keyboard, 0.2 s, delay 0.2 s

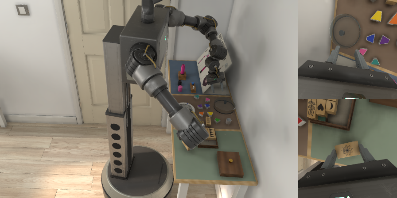R 251 1233 1075, 28 95 12, 39 0 -92, 68. L 481 1172 1479, 33 94 -8, -94 33 1, 47. Base. Camera 1285, 2 65 76, 100 -3 0

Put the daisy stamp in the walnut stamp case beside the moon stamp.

R> d15 r4 w4 q8 x9
